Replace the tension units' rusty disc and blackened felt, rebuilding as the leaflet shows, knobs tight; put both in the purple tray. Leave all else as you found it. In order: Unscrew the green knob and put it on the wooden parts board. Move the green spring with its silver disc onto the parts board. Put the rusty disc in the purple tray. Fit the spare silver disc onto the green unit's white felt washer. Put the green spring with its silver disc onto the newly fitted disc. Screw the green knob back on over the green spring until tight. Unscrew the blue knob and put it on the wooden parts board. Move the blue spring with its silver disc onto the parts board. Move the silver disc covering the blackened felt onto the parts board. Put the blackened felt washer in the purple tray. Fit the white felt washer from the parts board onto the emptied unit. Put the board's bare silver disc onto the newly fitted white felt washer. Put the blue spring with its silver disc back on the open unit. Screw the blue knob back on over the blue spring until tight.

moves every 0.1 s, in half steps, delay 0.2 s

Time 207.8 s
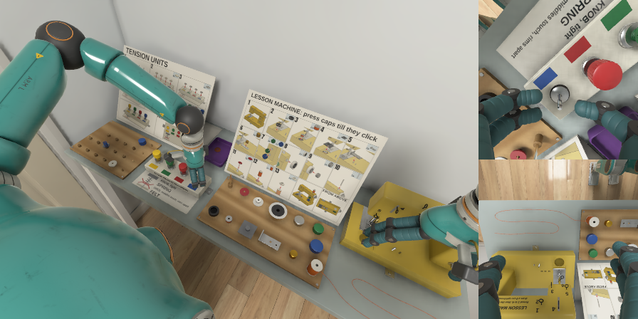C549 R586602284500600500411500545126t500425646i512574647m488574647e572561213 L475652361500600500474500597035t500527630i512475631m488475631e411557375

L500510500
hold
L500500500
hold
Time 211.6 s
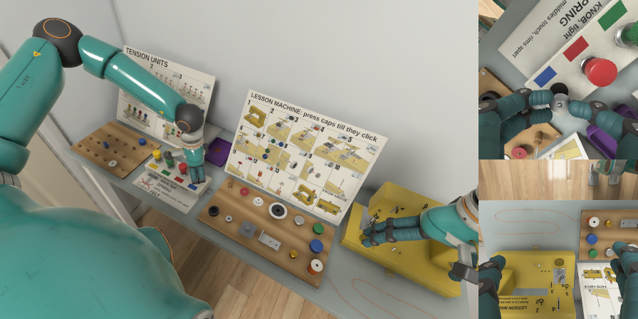C549 R586602284500600500411500545126t500425646i512574647m488574647e572561213 L475649361500600500474500597016t500520629i512487631m488487631e410555375

L452480529
L429486540500502500500
L415492550500504500500
L408498552e407498492
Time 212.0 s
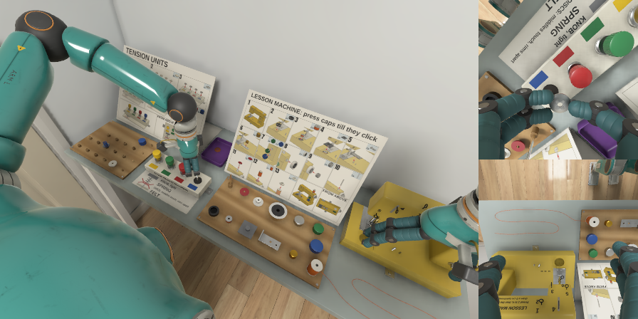C549 R586602284500600500411500545126t500425646i512574647m488574647e572561213 L471644364500600500475500597016t500520630i512487631m488487631e402552375

L407504554499502502500
L409506555500502500500
L406508555500502500500
L407510554500502500500
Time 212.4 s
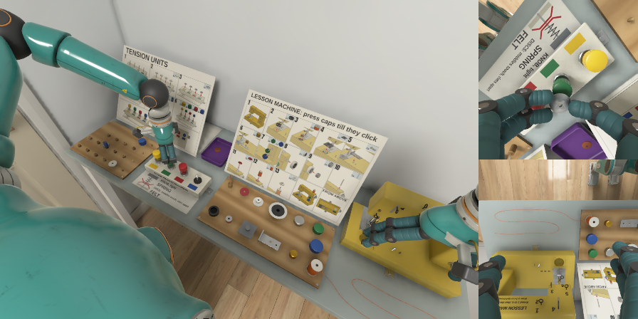C549 R586602284500600500411500545126t500425646i512574647m488574647e572561213 L450642376500600500477500597016t500520630i512487631m488487631e382552373

L406512555502502501500
L406516555500504503500e437512474
L409520555e449508475
L413524553500502500500t500496498i500503499
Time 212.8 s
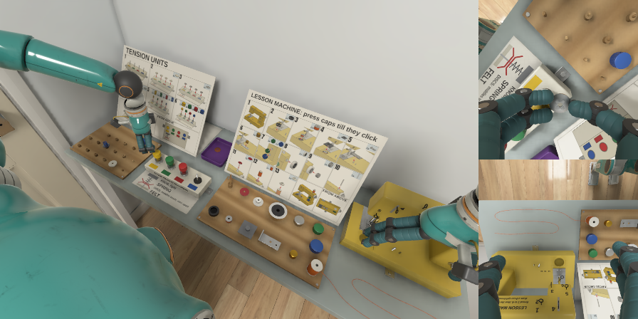C549 R586602284500600500411500545126t500425646i512574647m488574647e572561213 L430644388501600500479500598016t500520630i512487631m488487631e363556368

L414530551
L419534547502502501500
L439538537502502501500
L457538526500502500500
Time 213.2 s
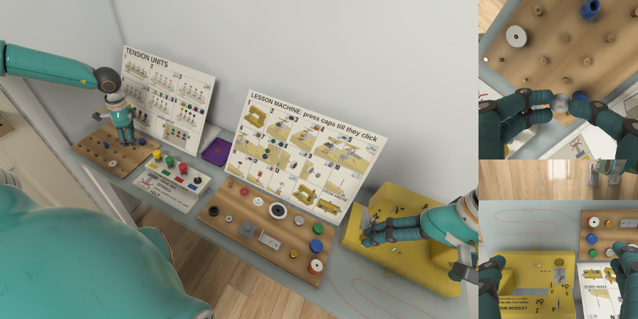C549 R586602284500600500411500545126t500425646i512574647m488574647e572561213 L411650400500600500481501598016t500520630i512487631m488487631e353559363

L478532514500502500500
L491526506502502501500
L500514500
hold
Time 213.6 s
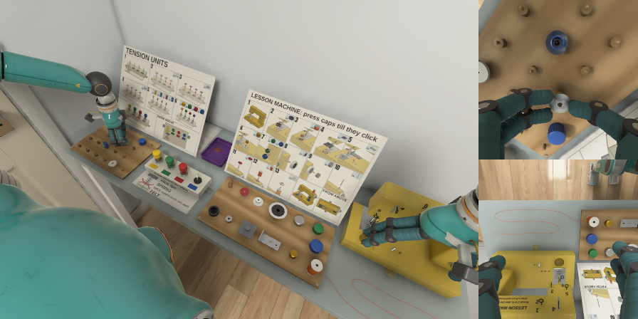C549 R586602284500600500411500545126t500425646i512574647m488574647e572561213 L400657406500600499482501598016t500520630i512487631m488487631e351563363

L500500500
hold
hold
hold
L503502500
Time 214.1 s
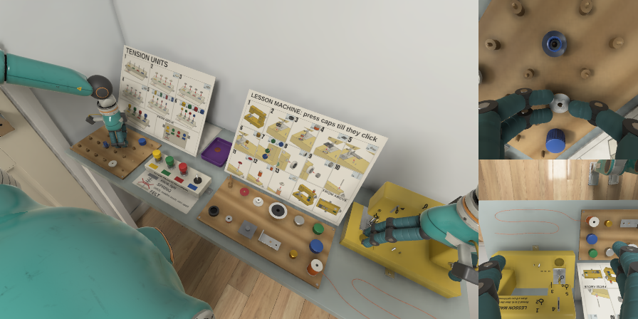C549 R586602284500600500411500545126t500425646i512574647m488574647e572561213 L400659406500600500483500599016t500520630i512487631m488487631e351563363

L503506500
L500510500
L500510500
L500510500
hold
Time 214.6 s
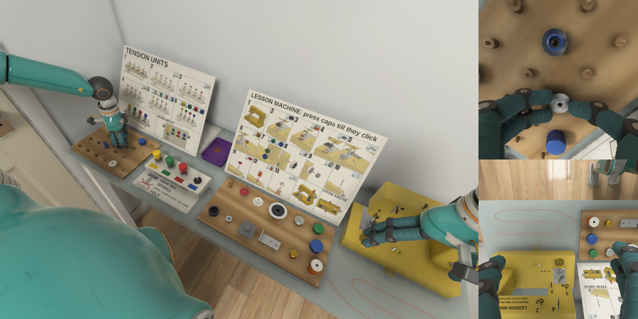C549 R586602284500600500411500545126t500425646i512574647m488574647e572561213 L401660406500600500483500599016t500520630i512487631m488487631e351564364

hold
hold
Lt500498499i500501500m500502500
L500498500t500499500i500501500m500501500
